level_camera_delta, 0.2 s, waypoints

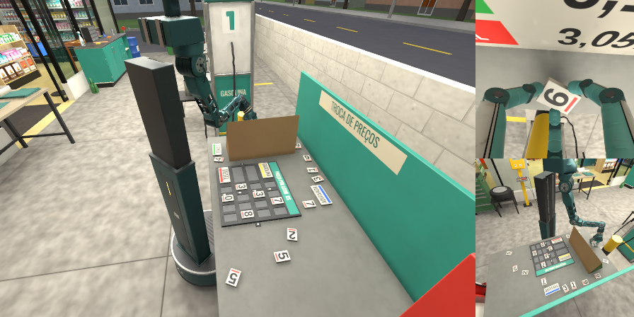R 64 774 1322, 1 100 1, -96 0 29, 42, tips 0 -28 152, 26 15 152, -26 15 152. Base. Camera 819, -1 60 80, 100 2 0

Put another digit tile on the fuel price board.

R511476491507515494485t500504499i494496498m506496498 B500500500
